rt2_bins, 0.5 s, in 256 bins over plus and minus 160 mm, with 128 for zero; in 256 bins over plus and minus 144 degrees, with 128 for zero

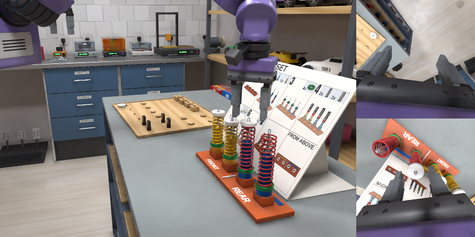R 187 -764 1012, 0 0 -100, -5 100 0, 50. L 490 165 1153, 0 0 -100, 0 100 0, 94. Base. Camera -474 -966 1220, 82 48 -31, 50 -86 0

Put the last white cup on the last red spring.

0 170 187 141 128 128 142 119 128 128 128 128 128 128 0 128 128 128
